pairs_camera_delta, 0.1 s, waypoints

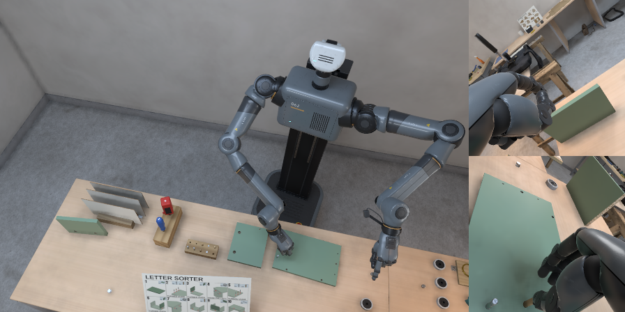R 226 418 1623, 1 56 83, 68 61 -41, 18, tips 16 30 123, 25 64 125, 6 64 125, -13 40 67. L 522 390 1301, -2 67 74, 16 -73 67, 0, tips 36 -77 95, 30 -110 121, 6 -40 65, -13 -38 59. Base. Camera 1638, 0 -56 -83

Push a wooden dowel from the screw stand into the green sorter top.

R: position x=+0 y=+2 z=+3 rotation rx=+0.0 ry=+0.3 rz=+0.2 grip=+1 thumb thumb_x=+0 thumb_y=+0 thumb_z=+0 index index_x=+0 index_y=+0 index_z=+0 middle middle_x=+0 middle_y=+0 middle_z=+0 ring ring_x=+0 ring_y=+1 ring_z=+0 | L: position x=+0 y=+0 z=+0 rotation rx=+0.1 ry=+0.3 rz=+0.5 | base forward=+0 left=+0 turn_left=+0.0
